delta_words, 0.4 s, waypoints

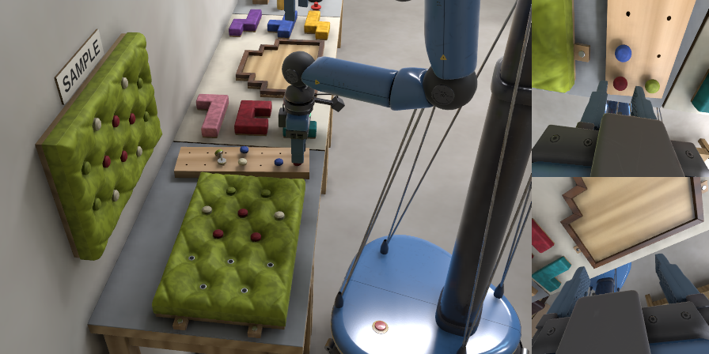R 67 667 1594, 0 100 0, 40 0 92, 94. L 52 823 1112, 0 100 0, 15 0 99, 36. Base. Camera 886, -2 63 78, 100 3 0

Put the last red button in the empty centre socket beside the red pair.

R right 0 L left 2 down 16 away 1 B500500500
